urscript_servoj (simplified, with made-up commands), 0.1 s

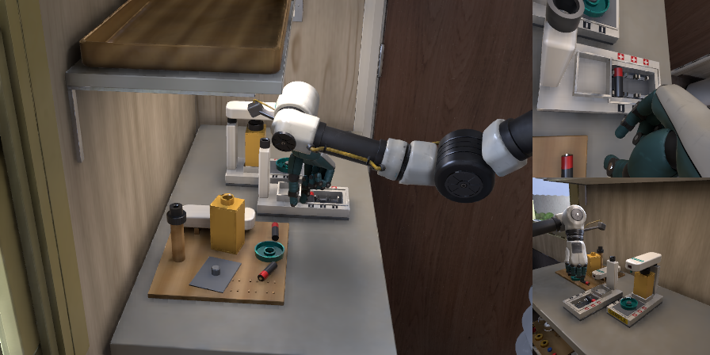R joints 36 20 64 -3 -108 107, 492 -451 75, 14 25 -96, -49 -82 -29, 11, tips 15 28 124, 15 65 125, 6 43 74, -10 40 66, -21 39 59. Torso joints 437. Base. Camera 490 676 715, 5 -88 -47, -100 -7 2
servoj([0.6218, 0.3449, 1.1254, -0.0605, -1.8895, 1.8629])
rq_move(226)
set_thumb([0.015, 0.028, 0.124])
set_index([0.015, 0.065, 0.125])
set_middle([0.006, 0.043, 0.074])
set_ring([-0.010, 0.040, 0.066])
set_little([-0.021, 0.039, 0.059])
set_torso([0.437])
set_base([0.000, 0.000, 0.0000])

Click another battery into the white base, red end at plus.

servoj([0.5850, 0.2708, 1.1847, -0.1818, -1.8280, 1.6399])
set_index([0.015, 0.066, 0.125])
